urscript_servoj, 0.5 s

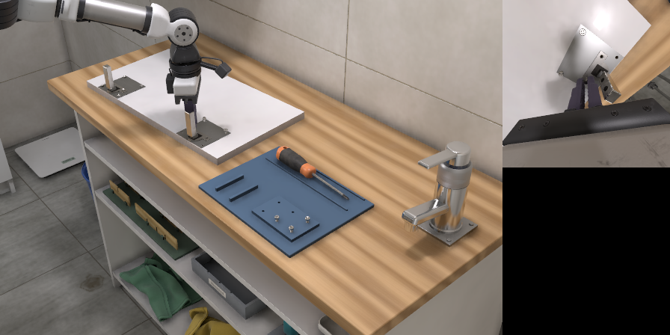R joints -64 106 114 80 69 70 -167, 765 279 46, 0 0 -100, -37 -93 0, 8. Torso joints 610. Camera 481 -944 778, 27 78 -57, 94 -35 -4
servoj([-1.1239, 1.8560, 1.9857, 1.4047, 1.1956, 1.2267, -2.9208])
rq_move(237)
set_torso([0.610])

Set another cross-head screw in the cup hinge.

servoj([-0.9706, 2.0592, 2.3448, 1.4018, 0.8370, 1.0137, -3.0117])
rq_move(255)
set_torso([0.608])
